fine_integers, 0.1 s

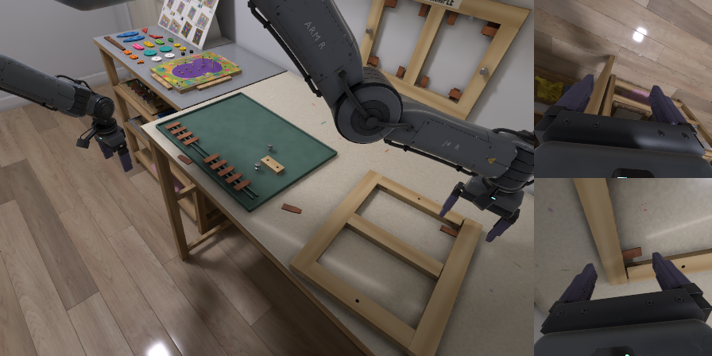R 341 -712 854, 0 0 -100, 8 100 0, 94. L 61 270 694, 0 0 -100, 0 100 0, 94. Base. Camera -306 -559 1395, 61 38 -69, 58 -81 6
34086,-71202,85390,-1205,-31365,-45,9400,6060,26952,69405,3,-31413,-1,9400,0,0,0

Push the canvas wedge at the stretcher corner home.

34039,-71114,85190,-1205,-31367,-42,9400,6066,26935,69409,2,-31417,0,9400,27,-12,-1
